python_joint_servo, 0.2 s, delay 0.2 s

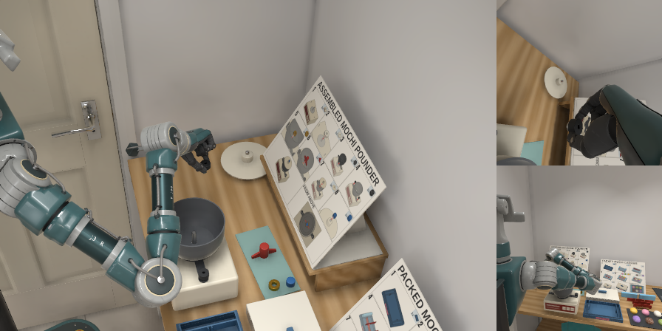R joints 44 49 -38 129 45 -82 0, 510 -133 262, 37 -26 -89, 65 76 5, 11, tips 15 28 124, 15 64 125, 6 45 62, -10 42 56, -22 42 51. Torso joints 799. Base. Camera -43 -1171 1449, 39 58 -71, 85 -53 3
arm.servo_j([0.769, 0.855, -0.656, 2.259, 0.787, -1.423, -0.005])
arm.gripper.move(0.011)
arm.move_thumb(0.015, 0.028, 0.124)
arm.move_index(0.015, 0.064, 0.125)
arm.move_middle(0.006, 0.045, 0.062)
arm.move_ring(-0.010, 0.042, 0.056)
arm.move_little(-0.022, 0.042, 0.051)
torso.move(0.799)
base.move(0.000, 0.000, 0.000)

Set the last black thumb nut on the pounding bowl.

arm.servo_j([0.588, 0.772, -0.816, 2.367, 0.329, -1.575, 0.334])
arm.gripper.move(0.000)
arm.move_thumb(0.016, 0.048, 0.118)
arm.move_index(0.018, 0.044, 0.118)
arm.move_ring(-0.011, 0.042, 0.056)
arm.move_little(-0.021, 0.041, 0.051)
